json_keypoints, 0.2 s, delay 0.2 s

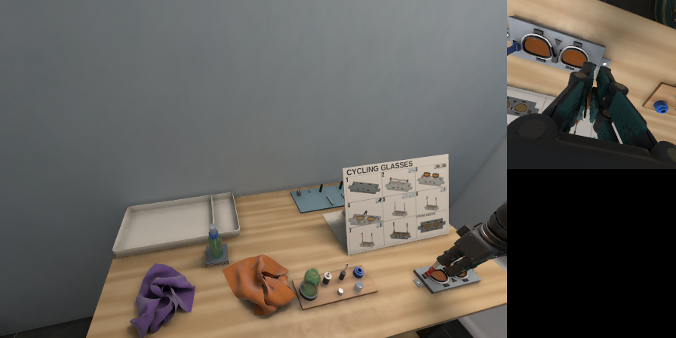R 509 -502 120, 14 4 -99, -30 95 0, 7. Base. Camera 137 7 677, 81 7 -59, 9 -100 0
{"arm": {"points": [492.3, -507.3, 239.0, 513.3, -515.2, 120.4, 505.1, -488.9, 120.4]}, "base": [0.0, 0.0, 0.000]}

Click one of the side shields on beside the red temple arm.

{"arm": {"points": [492.2, -506.6, 193.2, 512.4, -511.0, 74.6, 506.4, -491.9, 74.6]}}
